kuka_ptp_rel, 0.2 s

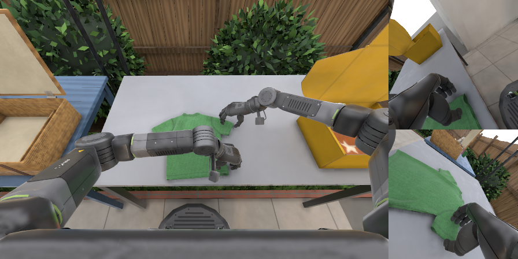R joints 72 43 -97 77 116 -38 -56, 514 -169 40, 2 5 -100, 34 94 5, 45, tips 15 17 124, 21 77 125, 4 76 125, -12 77 122, -27 79 109. L joints 53 12 -85 102 51 -59 3, 299 -127 40, 0 3 -100, -10 99 3, 39, tips 15 -20 124, 21 -74 125, 4 -74 126, -13 -74 122, -28 -76 109. Torso joints 331. Base. Head 0 54. Camera 73 -2 632, 57 0 -82, 0 -100 0

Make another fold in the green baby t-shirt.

R: PTP_REL {A1 -0.69, A2 -0.30, A3 0.24, A4 -0.60, A5 0.05, A6 0.19, A7 -0.58}
R: GRIP(45.0)
L: PTP_REL {A1 -0.42, A2 -0.05, A3 -0.23, A4 -0.60, A5 -0.28, A6 0.56, A7 -0.37}
L: GRIP(39.1)
